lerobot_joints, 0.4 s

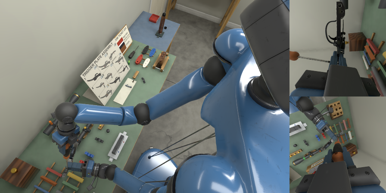R joints -37 40 79 15 -104 -126, 535 195 361, 4 34 -94, 19 92 34, 33. L joints -9 -6 66 -141 -44 40, 544 241 169, 95 29 10, 0 32 -95, 7. Torso joints 840. Base. Camera 219 300 1150, 12 -54 -84, -92 -38 12
{"right_j1.pos": -36.9, "right_j2.pos": 40.0, "right_j3.pos": 79.0, "right_j4.pos": 14.8, "right_j5.pos": -104.3, "right_j6.pos": -126.1, "right_grip.pos": 35, "left_j1.pos": -8.9, "left_j2.pos": -5.9, "left_j3.pos": 65.6, "left_j4.pos": -141.3, "left_j5.pos": -43.8, "left_j6.pos": 39.5, "left_grip.pos": 8, "t1.pos": 839.6, "forward.pos": 0.0, "left.pos": 0.0, "turn_left.pos": 0.0}

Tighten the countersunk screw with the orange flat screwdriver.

{"right_j1.pos": -36.1, "right_j2.pos": 38.6, "right_j3.pos": 80.7, "right_j4.pos": 16.4, "right_j5.pos": -104.0, "right_j6.pos": -168.4, "right_grip.pos": 25, "left_j1.pos": -6.8, "left_j2.pos": -7.3, "left_j3.pos": 67.8, "left_j4.pos": -146.1, "left_j5.pos": -40.2, "left_j6.pos": 43.5, "left_grip.pos": 0, "t1.pos": 839.7, "forward.pos": 0.0, "left.pos": 0.2, "turn_left.pos": 0.0}
